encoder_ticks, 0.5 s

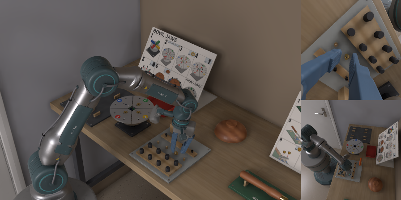R joints 63 27 100 5 59 -58, 283 -454 43, 2 13 -99, 14 98 13, 24. Torso joints 75. Base. Camera -977 -443 1202, 81 6 -59, 6 -100 -1
2766,2357,3185,2111,2719,1385,24,75,0,0,2048

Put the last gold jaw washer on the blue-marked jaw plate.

2723,2382,3153,2012,2768,885,24,75,0,0,2048
